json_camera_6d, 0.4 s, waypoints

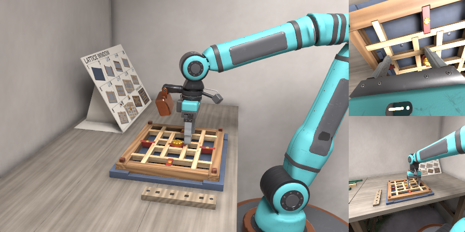R 49 62 1105, -4 96 29, -18 27 -95, 90. Camera 1264, 4 -95 -32
{"arm": {"position": [0.049, 0.062, 1.105], "rotation": [0.983, 0.091, -0.158, -0.177, 0.275, -0.945], "gripper": 0.090}}

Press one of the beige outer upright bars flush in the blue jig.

{"arm": {"position": [0.049, 0.081, 1.110], "rotation": [0.984, 0.089, -0.158, -0.176, 0.268, -0.947], "gripper": 0.090}}
